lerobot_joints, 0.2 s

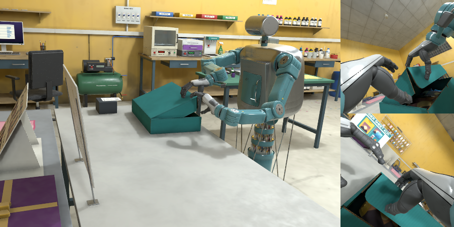R joints 87 -10 -90 73 15 -85 90, 603 120 162, 45 -2 -89, 89 -4 45, 61, tips 15 7 124, 21 83 126, 4 83 125. L joints 41 25 -1 60 -58 72 113, 600 227 158, 23 -89 -40, -47 25 -84, 84, tips 16 3 125, 21 -96 126, 4 -96 126. Torso joints 280. Base. Camera 1344 1738 568, -35 -90 -27, -93 35 5
{"right_j1.pos": 87.2, "right_j2.pos": -10.1, "right_j3.pos": -90.1, "right_j4.pos": 72.7, "right_j5.pos": 14.8, "right_j6.pos": -85.4, "right_j7.pos": 89.5, "right_grip.pos": 64, "right_thumb_x.pos": 14.7, "right_thumb_y.pos": 7.0, "right_thumb_z.pos": 124.2, "right_index_x.pos": 21.2, "right_index_y.pos": 82.6, "right_index_z.pos": 125.5, "right_middle_x.pos": 4.3, "right_middle_y.pos": 83.4, "right_middle_z.pos": 125.5, "left_j1.pos": 41.5, "left_j2.pos": 25.1, "left_j3.pos": -1.4, "left_j4.pos": 60.2, "left_j5.pos": -58.4, "left_j6.pos": 71.9, "left_j7.pos": 113.2, "left_grip.pos": 87, "left_thumb_x.pos": 15.6, "left_thumb_y.pos": 2.5, "left_thumb_z.pos": 124.7, "left_index_x.pos": 20.6, "left_index_y.pos": -96.2, "left_index_z.pos": 125.6, "left_middle_x.pos": 3.8, "left_middle_y.pos": -96.2, "left_middle_z.pos": 125.6, "t1.pos": 280.3, "forward.pos": 0.0, "left.pos": 0.0, "turn_left.pos": 0.0}

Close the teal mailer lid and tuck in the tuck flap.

{"right_j1.pos": 86.4, "right_j2.pos": -9.9, "right_j3.pos": -91.2, "right_j4.pos": 73.2, "right_j5.pos": 13.0, "right_j6.pos": -85.3, "right_j7.pos": 90.9, "right_grip.pos": 48, "right_thumb_x.pos": 15.3, "right_thumb_y.pos": 14.3, "right_thumb_z.pos": 124.2, "right_index_x.pos": 20.9, "right_index_y.pos": 78.1, "right_index_z.pos": 125.4, "right_middle_x.pos": 4.3, "right_middle_y.pos": 81.0, "right_middle_z.pos": 125.2, "left_j1.pos": 41.5, "left_j2.pos": 25.1, "left_j3.pos": -1.4, "left_j4.pos": 60.1, "left_j5.pos": -58.4, "left_j6.pos": 71.9, "left_j7.pos": 113.1, "left_grip.pos": 87, "left_thumb_x.pos": 15.4, "left_thumb_y.pos": 3.4, "left_thumb_z.pos": 124.7, "left_index_x.pos": 20.7, "left_index_y.pos": -96.5, "left_index_z.pos": 125.5, "left_middle_x.pos": 4.0, "left_middle_y.pos": -96.6, "left_middle_z.pos": 125.6, "t1.pos": 280.2, "forward.pos": 0.1, "left.pos": 0.0, "turn_left.pos": 0.0}
